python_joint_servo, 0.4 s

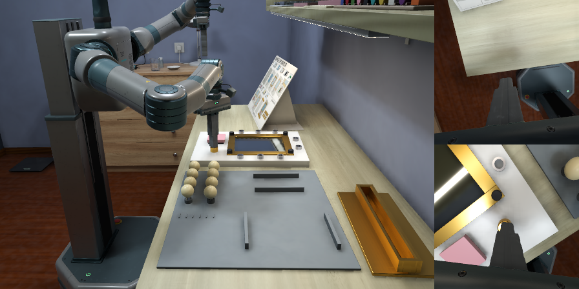R joints 75 47 -77 129 83 -98 -54, 469 -211 57, 0 0 -100, -72 -69 1, 0. L joints 120 66 -86 128 -61 106 -114, 402 339 302, 0 0 -100, 0 -100 0, 0. Torso joints 634. Base. Camera 557 -1406 512, -6 93 -36, 100 5 -3
right.servo_j([1.317, 0.829, -1.353, 2.246, 1.454, -1.704, -0.941])
right.gripper.move(0.000)
left.servo_j([2.093, 1.160, -1.504, 2.233, -1.060, 1.853, -1.983])
left.gripper.move(0.000)
torso.move(0.634)
base.move(0.000, 0.000, 0.000)

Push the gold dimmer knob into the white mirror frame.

right.servo_j([1.304, 0.828, -1.359, 2.243, 1.438, -1.696, -0.945])
left.servo_j([2.092, 1.159, -1.505, 2.231, -1.061, 1.853, -1.984])
